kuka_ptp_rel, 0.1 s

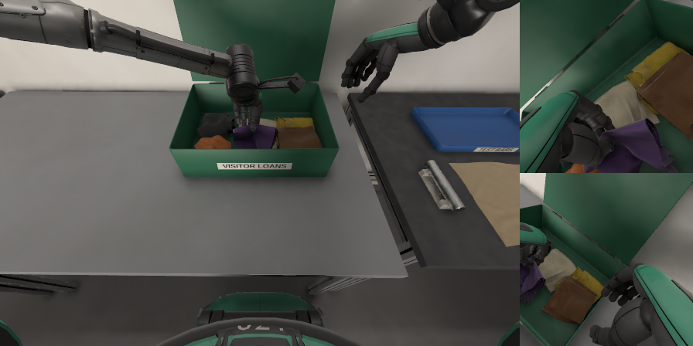R joints 130 66 -115 107 99 -51 30, 537 -205 240, -7 25 -97, 97 26 0, 43, tips 15 18 125, 21 76 126, 4 76 125, -13 77 122, -27 78 109. L joints 119 18 -124 92 74 -53 81, 572 16 102, -7 1 -100, -100 4 7, 0, tips 14 -42 122, 21 -56 125, 5 -56 125, -13 -52 122, -28 -54 109. Torso joints 232. Base. Head 0 46. Camera 139 0 474, 59 0 -81, 0 -100 0

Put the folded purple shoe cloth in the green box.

R: GRIP(43.5)
L: PTP_REL {A1 -1.69, A2 -1.14, A3 0.57, A4 -3.88, A5 2.12, A6 -0.11, A7 -3.46}
